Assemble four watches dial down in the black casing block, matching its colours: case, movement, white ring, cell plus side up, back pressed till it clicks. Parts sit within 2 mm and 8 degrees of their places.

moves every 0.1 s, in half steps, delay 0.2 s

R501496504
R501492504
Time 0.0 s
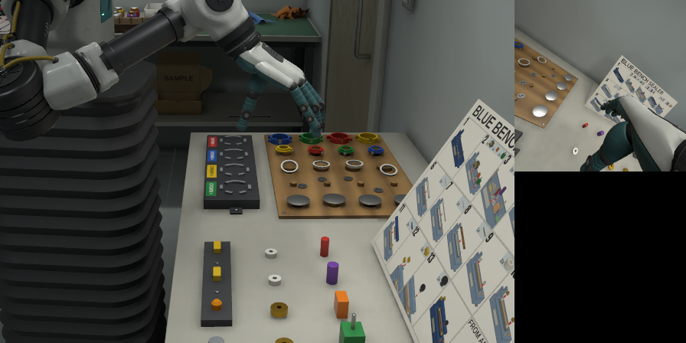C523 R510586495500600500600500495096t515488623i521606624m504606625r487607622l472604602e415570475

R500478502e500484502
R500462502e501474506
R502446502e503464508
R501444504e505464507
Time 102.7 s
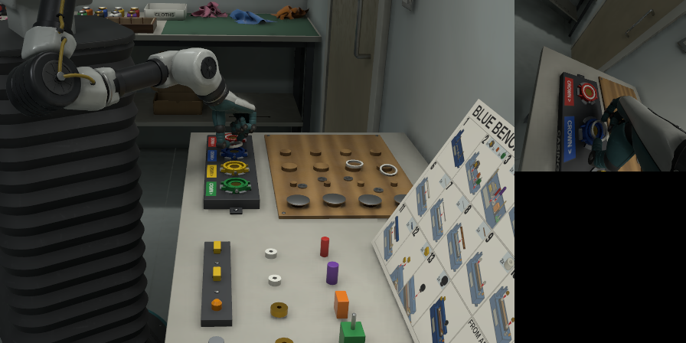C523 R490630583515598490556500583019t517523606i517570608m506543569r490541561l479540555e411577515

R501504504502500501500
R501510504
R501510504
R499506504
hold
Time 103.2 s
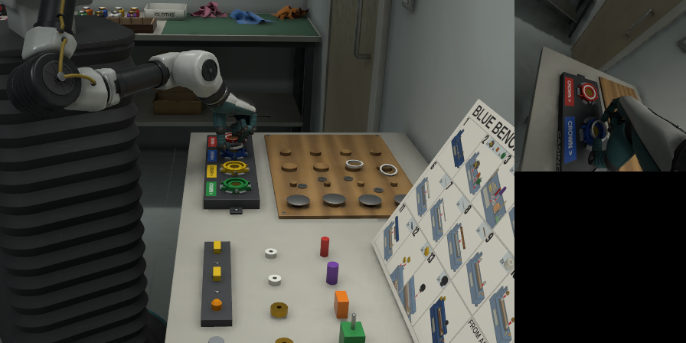C523 R490631583514599491556499583019t517523606i517570608m506543569r490541561l479540555e411577515

R497500505501500502500
R497500505503500505500
R501500504505500509500
R502502501505500509500
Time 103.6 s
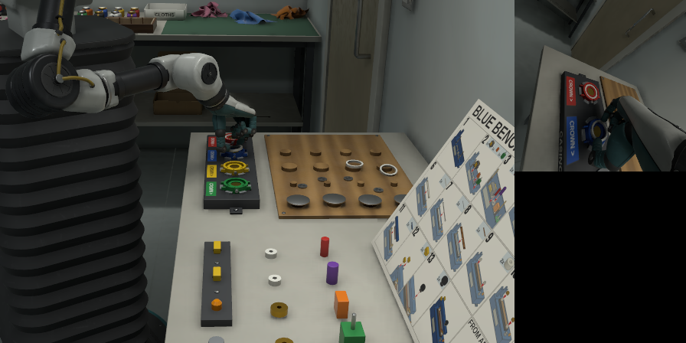C523 R489632584514599491556499583019t517523606i517570608m506543569r490541561l479540555e410578516

R502504501506500509500
R502502501
R504500501
hold
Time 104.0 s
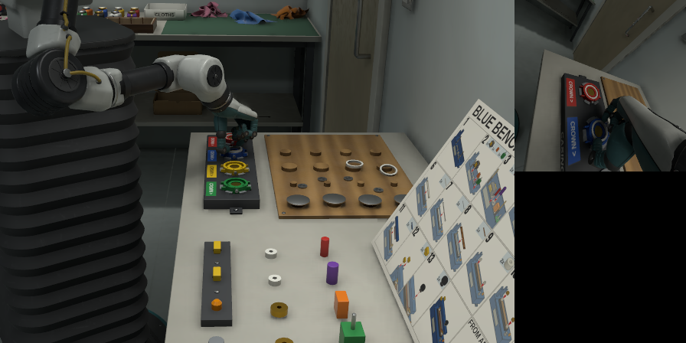C523 R489633584508600496556499583019t517523607i517570608m506543569r490541561l479540555e414575513

hold
hold
R502500501
hold
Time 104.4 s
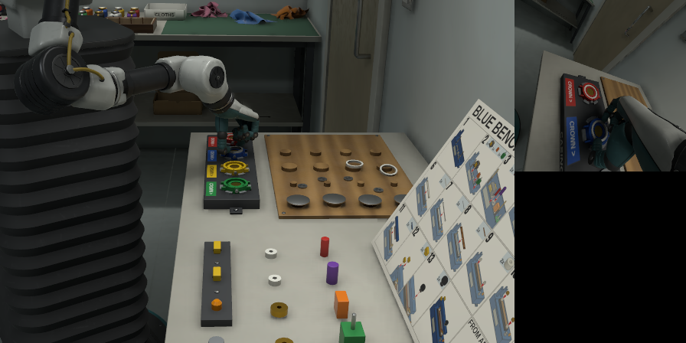C523 R490633584507600496556499583019t517523607i517570608m506543569r490541561l479540555e416574512

hold
R501500502
hold
hold
Rt500501500i500498500
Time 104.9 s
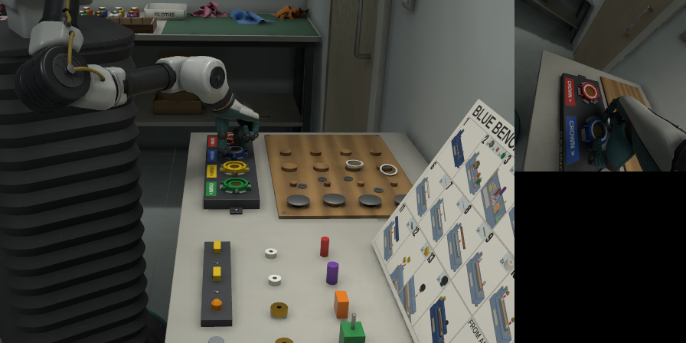C523 R490633583507600496556499583019t517523607i517570608m506543569r490541561l479540555e416574512

Rt500501500i500499500
Rt500498500i500502500
R501498502501502502500t500497500i500503500
R499492502
R501482504500502500500
R509478504500510500500m500500502r500500502l500500501
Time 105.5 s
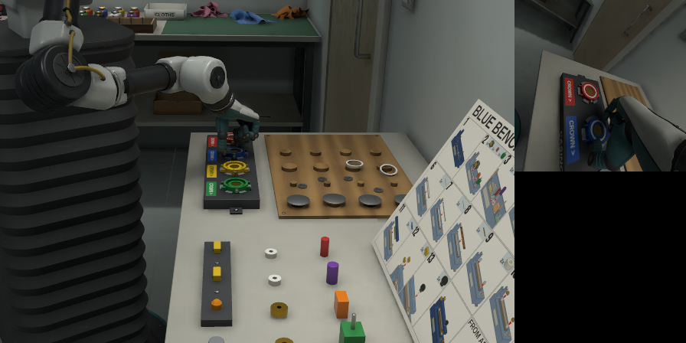C523 R490633583506600497557499582022t517521607i517572607m506543569r490541561l479540555e416573511

R523480502500522500500m500500504l500500502
R551484499502540499500m500500504
R578490496502554499500m500500503r500500502l500500502
R595494493502560501500r500500502
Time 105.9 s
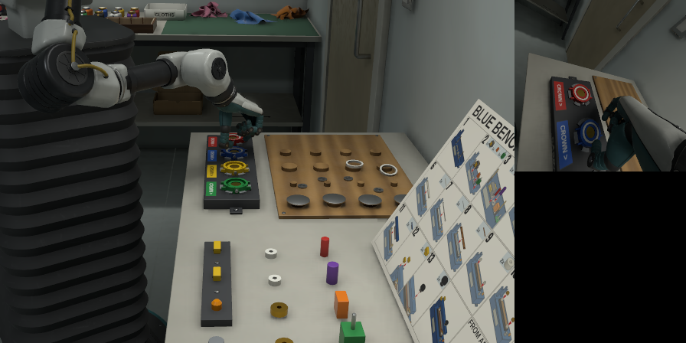C523 R493629583506600496566499575023t517520607i517573608m506543571r490541563l478540557e418572511

R604498493502562501500m500501501r500500502
R604498493502562499500r500500502l500499501
R604498493500562500500
R603498491500562500500m500500501
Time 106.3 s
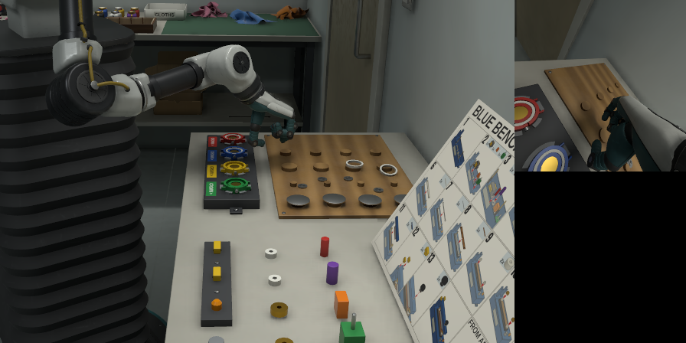C523 R513629581503600497592498539023t517520607i517573608m506543574r490541565l478540558e424583523

R605498491502562499500l501500501
R603498491502564499500
R601498492500564500500
R589504493500562500500
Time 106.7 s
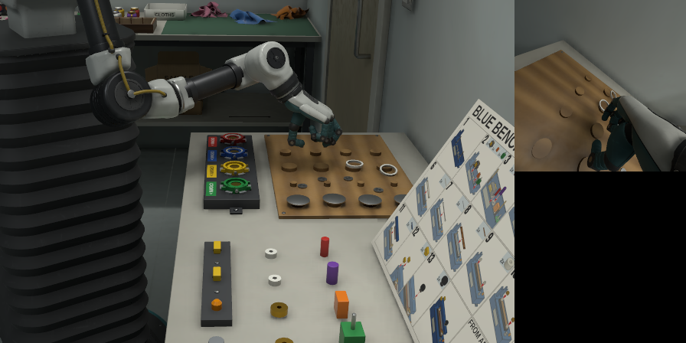C523 R535629579501600498600499495024t517520607i517573608m506544574r490541566l479539559e437591543

R571510494502558499500
R547516496502546499500
R526516497499532498500
R508510500499516498500
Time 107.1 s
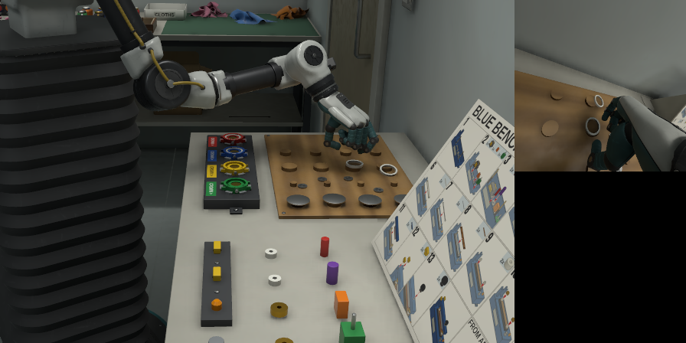C523 R553631577500600500588500452024t517520607i517573608m506544575r490541566l479539560e453590562

hold
hold
hold
hold
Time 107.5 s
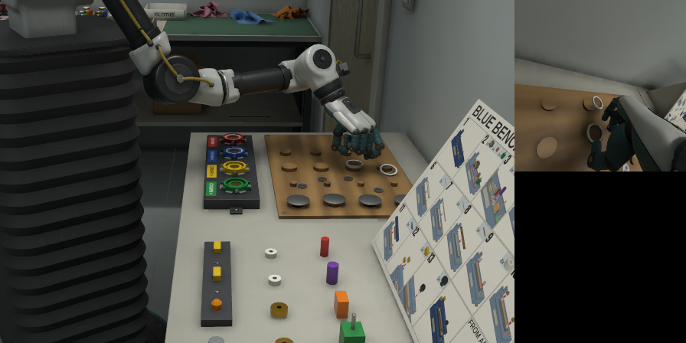C523 R556633577500600500582500443024t517520607i517573608m506544575r490541566l479539560e457588567

hold
R498496499
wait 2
R496496499
hold
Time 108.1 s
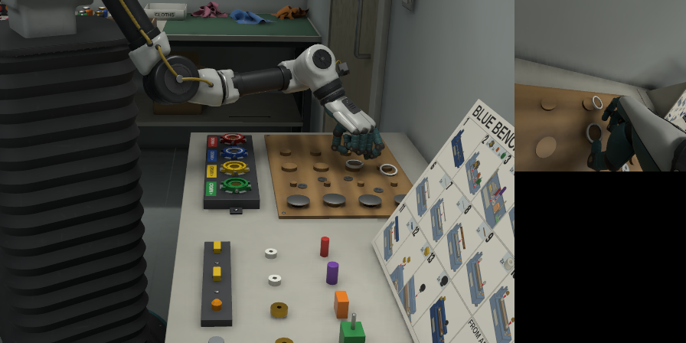C523 R556633576500600500583500444024t517520607i517573608m506544575r490541566l479539560e457588567

R498498501
R499504502
R499510502
R496514501
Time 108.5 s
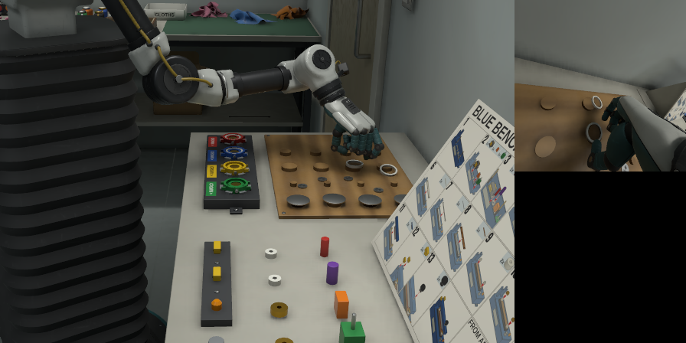C523 R555633576500600500583500444024t517520607i517573608m506544575r490541566l479539560e457588567

R498514501500500500500
R498512501
R499504502
hold
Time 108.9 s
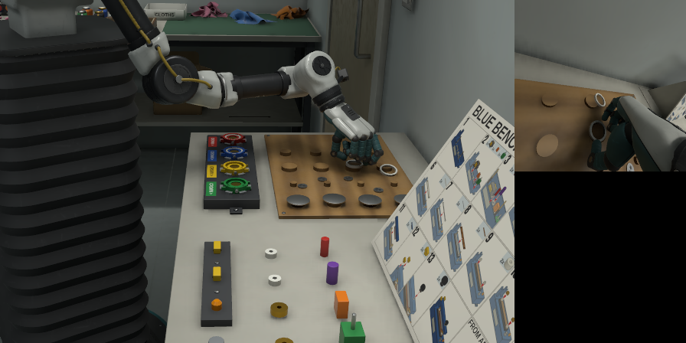C523 R555637576500600500583500444024t517520607i517573608m506544575r490541566l479539560e457588567

R498498501
hold
hold
Rt500506499i500495500
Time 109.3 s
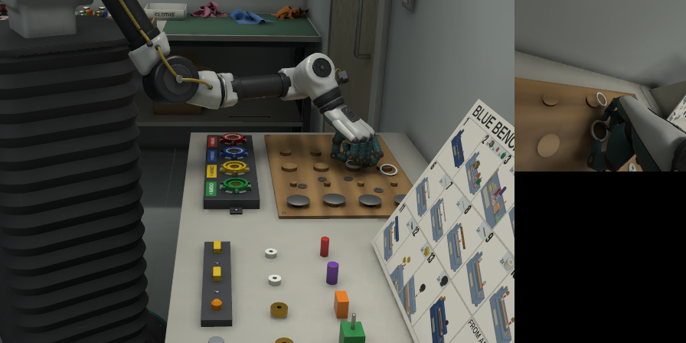C523 R555638576500600500583500444024t517520607i517573608m506544575r490541566l479539560e457588568

R496496501500502500500
Rt500505500i500495500
R499496502500502500500t500499500i500499500m500500499
R498496501500502500500t500501499i500498499m500500497r500500498l500500498
R498498501500502500500t500502499i500497499r500500497
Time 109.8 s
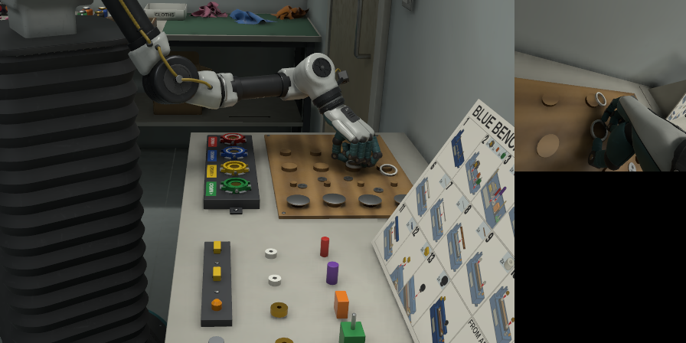C523 R555637576500600500582500443019t517523607i517570608m506544575r490541566l479539560e457588568

R498498501500502500500m500500497l500500497
R498496501500502500500m500500497r500500497
R498490501m500500497l500500498
R496480501r500501498l500501498
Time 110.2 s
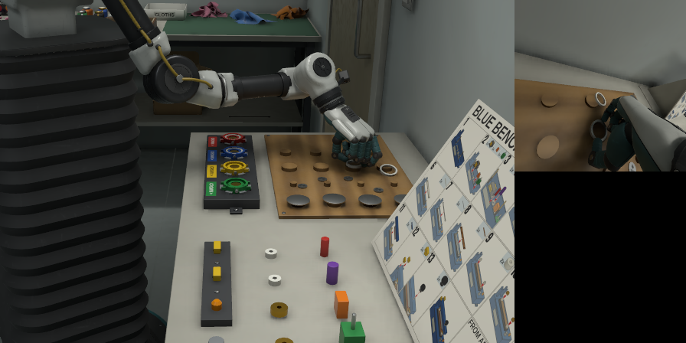C523 R555637576500600500581500442019t517523606i517570608m506544572r490541564l479539558e457588568

R487468499498500501500
R474464497
R447468489497500503500
R423474481495500503500
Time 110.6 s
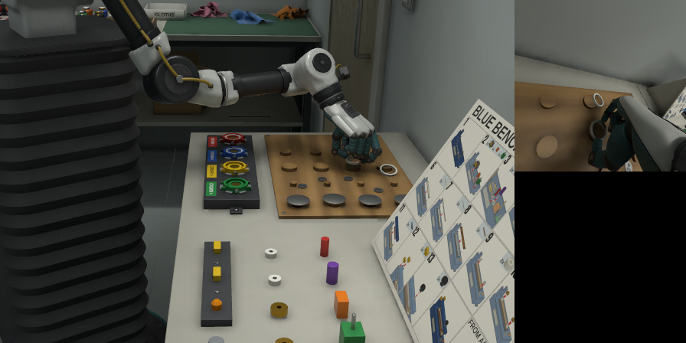C523 R554634576500600499581500441019t517523607i517570608m506544569r490541561l479540555e457588567

R405484478495498503500
R397494478495498503500
R394498476493498506500
R397498478493498506500
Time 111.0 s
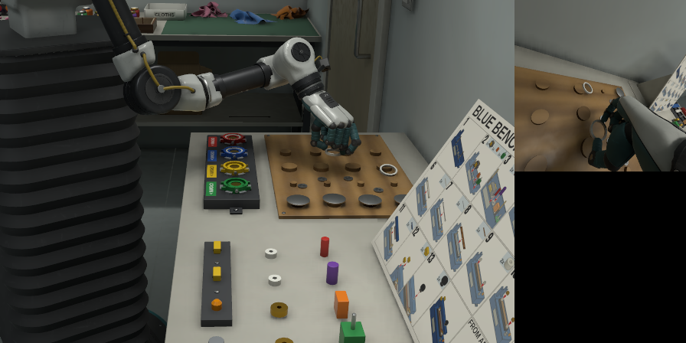C523 R540629573498600496581500442019t517523607i517570608m506544569r490542561l479540555e446592559

R397498478495500505500
R397498478495500503500
R397498478493498504500
R399500479493498506500
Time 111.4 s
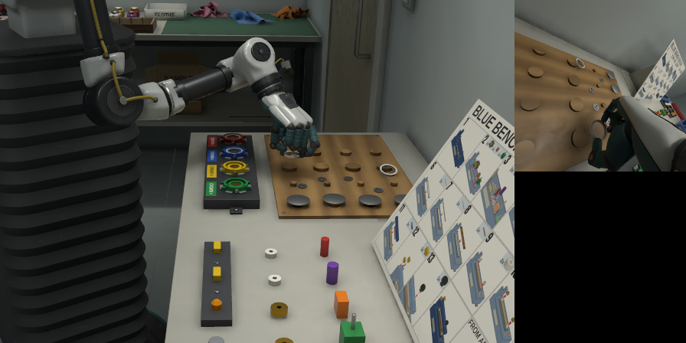C523 R518629567495600492582500442019t517523607i517570608m506544569r490542561l479540555e429595549

R410500481495500505500
R428500486495500505500
R452502492
R474504497497498503500
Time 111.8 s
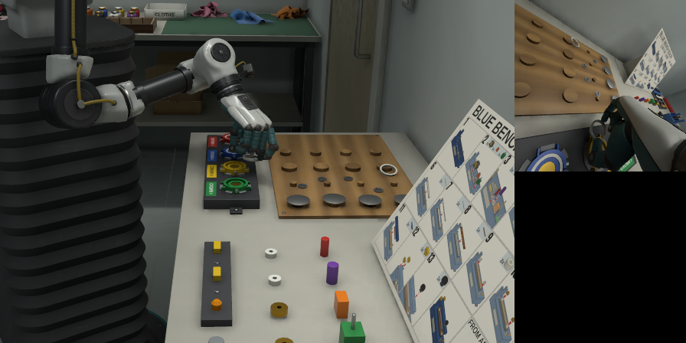C523 R497629562492599488582499443019t517523607i517570608m506544569r490542561l479540555e411594543

R490502501
hold
hold
hold
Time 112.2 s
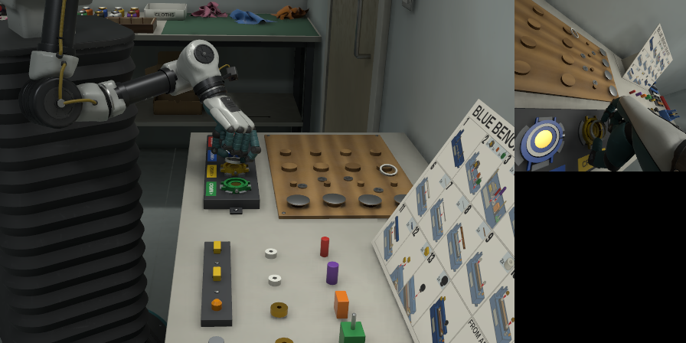C523 R489630561491599486583500444019t517523607i517570608m506544569r490542561l479540555e404593543

hold
hold
R503498503
R503498505
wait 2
R501498502
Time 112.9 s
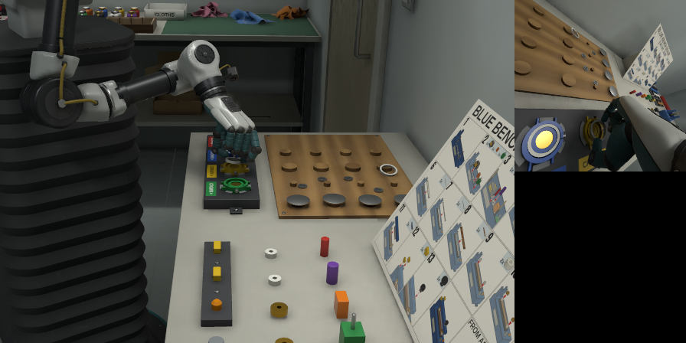C523 R490630561491599486583500444019t517523607i517570608m506544569r490542561l479540555e404593543

hold
R499504502499500498500
R498508501501500496500
R498506501
R501502502
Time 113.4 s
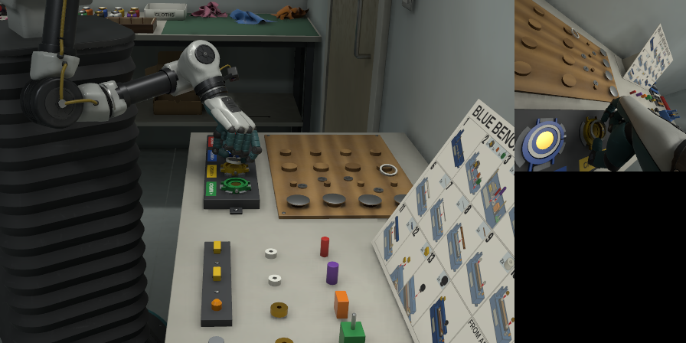C523 R490631561491599486583499444019t517523607i517570608m506544569r490542561l479540555e404593543

R502500506
R504500507
R502500506503500497500
R501500502509500494500
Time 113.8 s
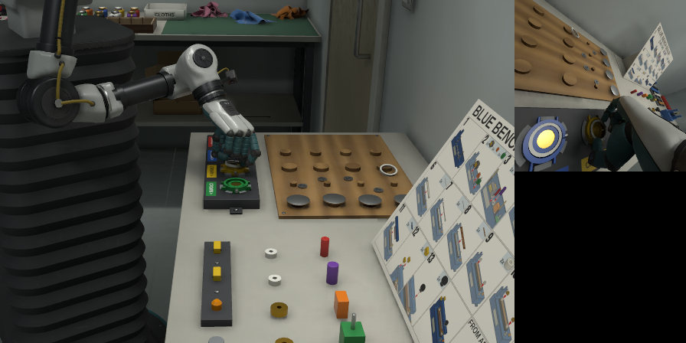C523 R490632561492599486583499444019t517523607i517570608m506544569r490542561l479540555e403593543

R498502501511500493500
R498504501509500494500
R498502501505500497500
R498500501
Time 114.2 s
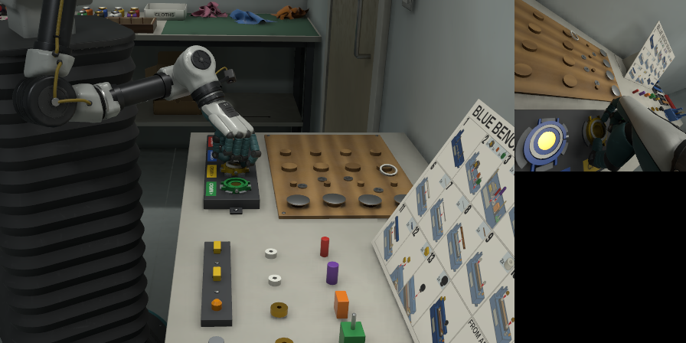C523 R490633561496600491583498444019t517523607i517570608m506544569r490542561l479540555e401591540

hold
hold
Rt500501500i500498500
R500500500500498500500t500501500i500499500
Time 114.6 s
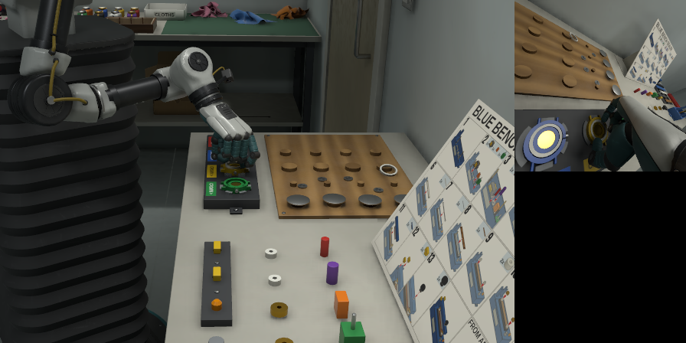C523 R490633561498600494583498444019t517523607i517570608m506544569r490542561l479540555e400590538

Rt500498500i500502500
R501498502500498500500t500497500i500503500
R501490504
R502482506
R512478505500498500500i500502500m500500502r500500502l500500501
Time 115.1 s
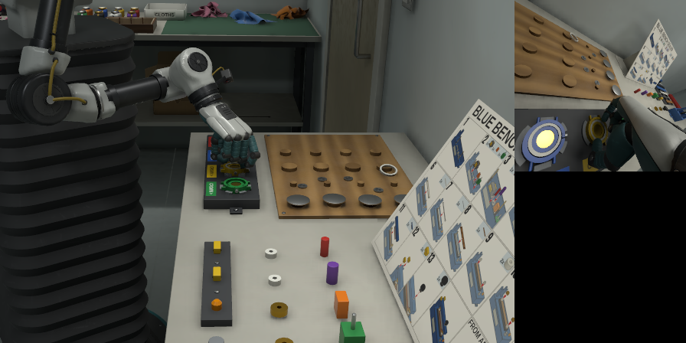C523 R490633561498600494583498445021t517521607i517571608m506544569r490542561l479540555e400590537

R526480505504496501500m500500504l500499503
R556486508508492500500i500501500m500500504
R583490509510488499500m500500503r499500502l500499503
R604494511510486499500m500500502
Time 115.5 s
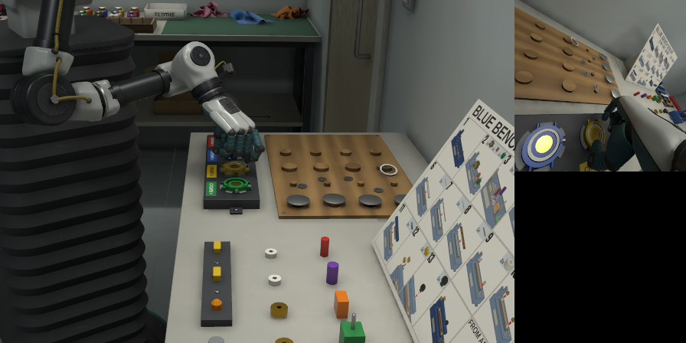C523 R492630561498600495584499446024t517520607i517574608m506544570r490541562l478540556e404589535

R611496514510486499500r500500502
R611496514512488499500r500499501
R611496514512488499500r500499501
R611496514512488499500r500499501
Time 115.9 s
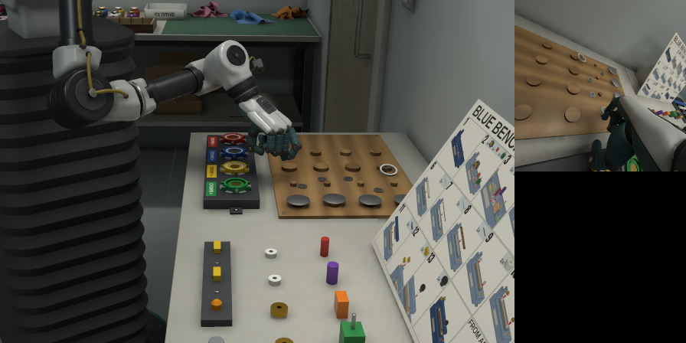C523 R513629563498600503589503455024t517520607i517574608m506544574r490541565l478539559e424587529

R611496514512488497500
R611496512512486497500
R611498512512486497500
R611500512510488497500
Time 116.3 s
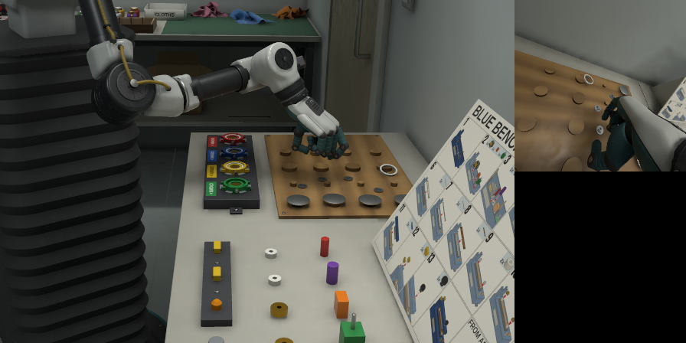C523 R537629566497599512593507463024t517520607i517574608m506544574r490540566l478539559e442585533

R607502513510488497500
R597508513512486499500
R577516510510488499500
R550520507508490498500
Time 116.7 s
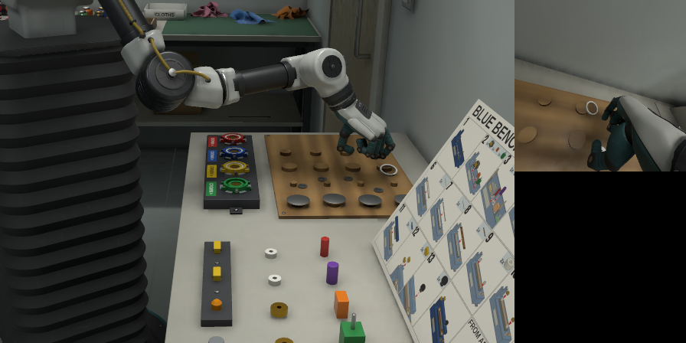C523 R561629568497598520596509473024t517520607i517574608m506544574r490540566l478539559e460582546

R524520506505494497500
R505514505
R499504502
hold
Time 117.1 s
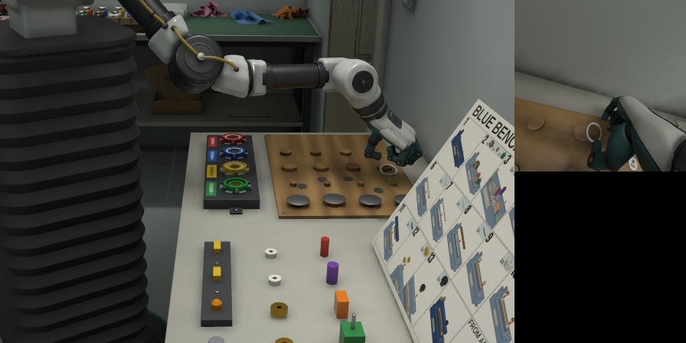C523 R573633570495596526598510480024t517520607i517574608m506544574r490540566l478539559e471576555

hold
hold
R496496501500498500500
R496500501
R494506502
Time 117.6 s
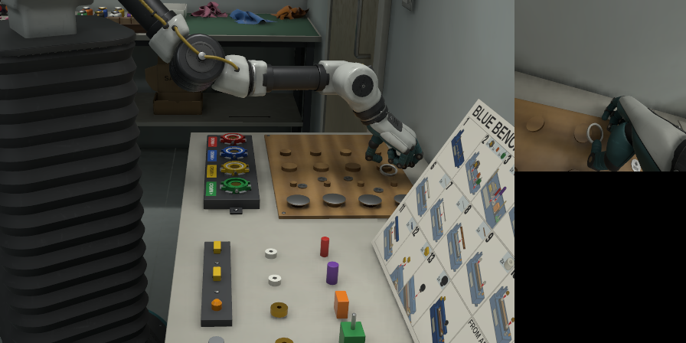C523 R574634570496596526598510480024t517520607i517574608m506544574r490540566l478539559e471576556

R495510505
R495512505
R498510507
R497506505
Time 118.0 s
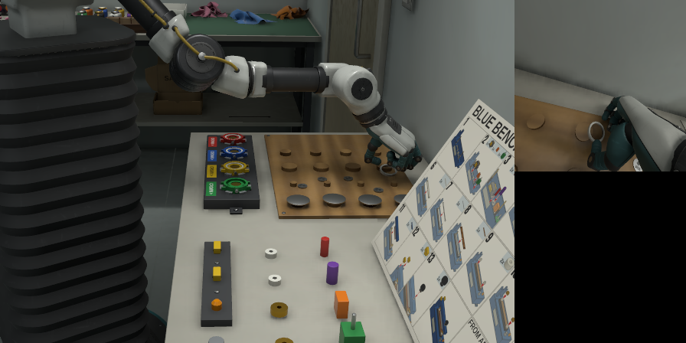C523 R573636570495596526598510481024t517520607i517574608m506544574r490540566l478539559e471576557

R497502503
hold
hold
hold
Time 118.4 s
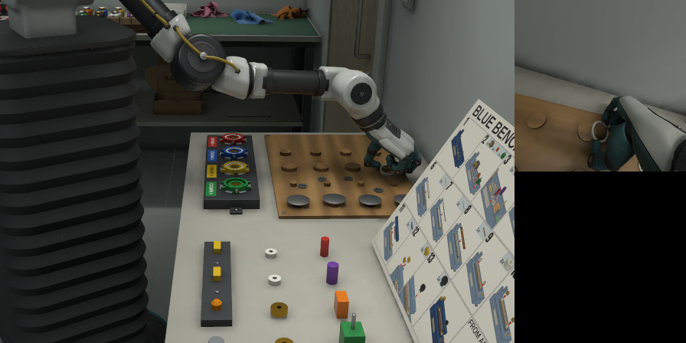C523 R573638571495596526598510481024t517520607i517574608m506544574r490540566l478539559e471576558

hold
hold
R494492500
R493492498
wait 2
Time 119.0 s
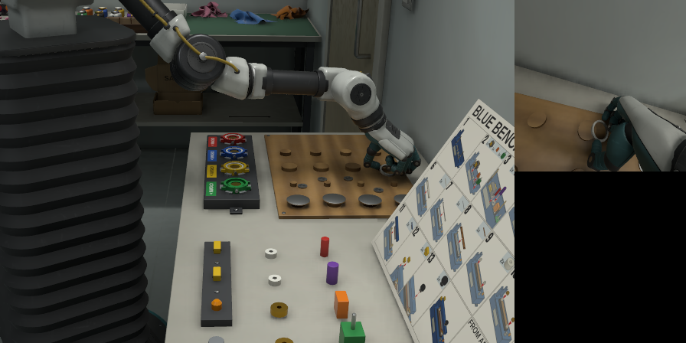C523 R573638571495596526598510481024t517520607i517574608m506544574r490540566l478539559e471577558

hold
R499496502t500506500i500495500
hold
R499496502500502500500i500495500
Rt500499499i500499499
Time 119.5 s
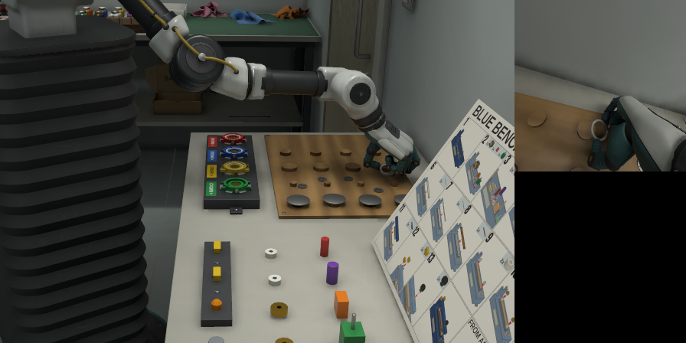C523 R573638571495596526598510481020t517522607i517571608m506544574r490540566l478539559e471577557

R496496501500502500500t500500499i500498499m500500498r500500498l501500499
R496496501500502500500m500500497r500500497l501500498
R498496501500502500500t500502499i500498499m500500497l501500497
R498494501500502500500m500500497r500500497
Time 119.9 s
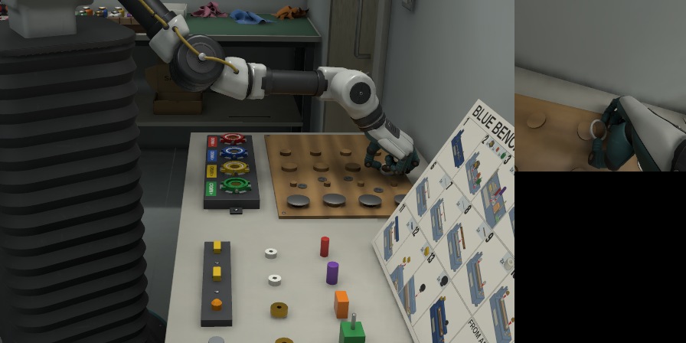C523 R573638571496596526597510480019t517523606i517570607m506544573r490540565l479539559e471577558

R498488499i500497499m500500497r500501498l500501498
R495480497499502498500r500501498
R488468495498504499500
R475460492496506501500
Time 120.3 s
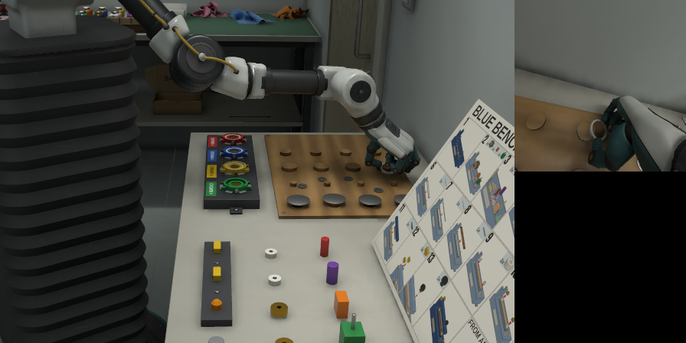C523 R573637571496596526597510479019t517523606i517570608m506544569r490541562l479540556e471577558

R450462482493512504500
R425470475489516505500
R409482468487518506500
R401490464487518506500
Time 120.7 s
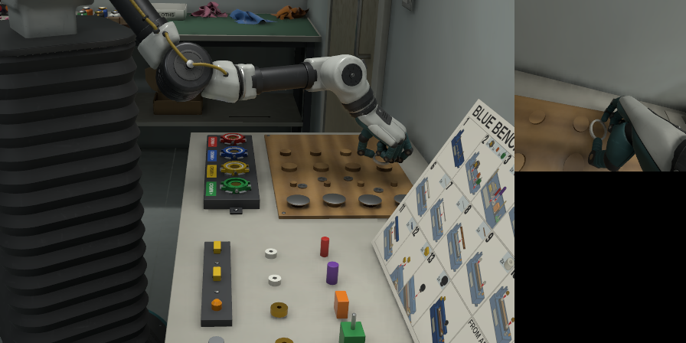C523 R566630568497597522595510472019t517523606i517570608m506544568r490541561l479540555e465579551

R399496465487518506500
R401498464487518506500
R402498466487518506500
R402498466487520506500
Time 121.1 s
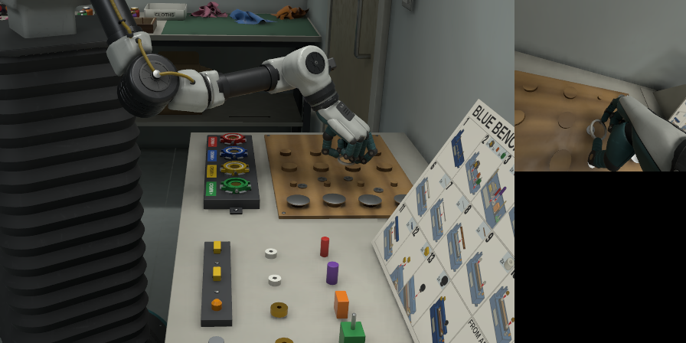C523 R546629560496599513590509458019t517523606i517570608m506544568r490541561l479540555e451582535

R404498466487520506500
R403500464487518506500
R401500464487518506500
R402500466487518506500
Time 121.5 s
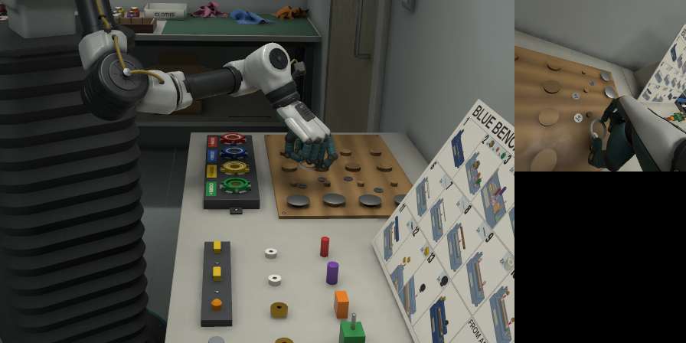C523 R525629552495600505583507445019t517523606i517570608m506544568r490541561l479540555e439579522

R404498466487518506500
R406498465486520508500
R418500470486520508500
R432502479487518506500
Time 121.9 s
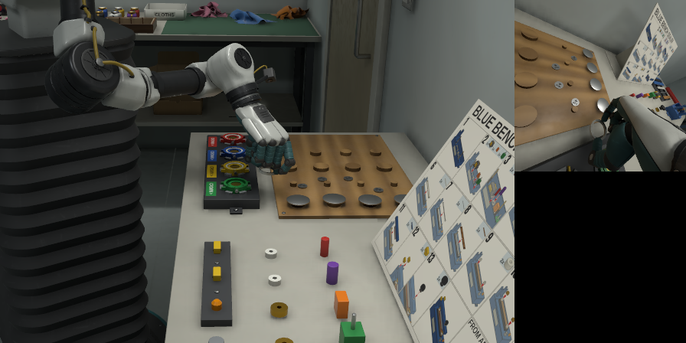C523 R504629544492600496575504434019t517523606i517570608m506544568r490541561l479540555e428572512

R455504487491514505500
R476504494493510504500
R491504498
hold
